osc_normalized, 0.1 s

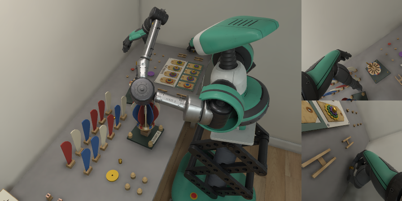R 356 -665 3, 8 -33 -94, 97 25 0, 2, tips 18 34 106, 18 58 107, 7 44 66, -10 41 59, -21 41 53. L 500 -16 343, 0 0 -100, -100 0 0, 96, tips 15 12 123, 21 -106 124, 4 -106 125, -13 -107 122, -28 -104 102. Base. Camera 60 935 975, 27 -69 -68, -93 -37 0

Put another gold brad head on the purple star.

[-0.006, 0.020, 0.071, -0.001, 0.000, 0.042, 1.00, 0.000, 0.000, 0.000, 0.000, 0.000, 0.000, 0.000, 0.000, 0.000, 0.000, 0.000, 0.000, -0.001, -0.002, 0.009, 0.000, 0.000, 0.000, 0.000, 0.000, 0.000, -1.00, 0.000, 0.000, 0.000, 0.000, 0.000, 0.000, 0.000, 0.000, 0.000, 0.000, 0.000, 0.000, 0.000, 0.000, 0.000, 0.000, 0.000, 0.000]
